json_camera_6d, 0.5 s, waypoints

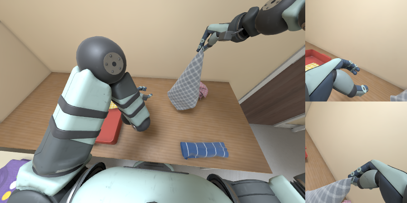R 188 -202 394, -21 36 91, -21 -92 32, 0, tips 14 35 105, 22 40 105, 6 40 105, -8 36 47. L -28 -53 567, 70 -24 68, 64 63 -44, 40, tips 12 -13 105, 20 -66 105, 5 -66 105, -9 -34 56. Base. Head 5 55. Camera 638, 0 -57 -82
{"right": {"position": [0.188, -0.202, 0.394], "rotation": [-0.955, 0.127, -0.267, -0.211, -0.924, 0.318], "gripper": 0.000, "thumb": [0.014, 0.035, 0.105], "index": [0.022, 0.040, 0.105], "middle": [0.006, 0.040, 0.105], "ring": [-0.008, 0.036, 0.047]}, "left": {"position": [-0.028, -0.053, 0.567], "rotation": [0.320, -0.741, -0.591, 0.643, 0.628, -0.439], "gripper": 0.040, "thumb": [0.012, -0.013, 0.105], "index": [0.020, -0.066, 0.105], "middle": [0.005, -0.066, 0.105], "ring": [-0.009, -0.034, 0.056]}, "base": [0.000, 0.000, 0.000], "head": [0.088, 0.961]}

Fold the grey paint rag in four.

{"right": {"position": [0.181, -0.196, 0.390], "rotation": [-0.814, 0.424, -0.397, -0.543, -0.800, 0.258], "gripper": 0.000, "thumb": [0.015, 0.058, 0.095], "index": [0.016, 0.030, 0.100], "middle": [0.004, 0.032, 0.100], "ring": [-0.008, 0.036, 0.047]}, "left": {"position": [-0.028, -0.053, 0.567], "rotation": [0.320, -0.741, -0.591, 0.643, 0.628, -0.439], "gripper": 0.040, "thumb": [0.013, -0.013, 0.104], "index": [0.019, -0.066, 0.105], "middle": [0.005, -0.066, 0.105], "ring": [-0.009, -0.033, 0.055]}, "base": [0.000, 0.000, 0.000], "head": [0.087, 0.961]}
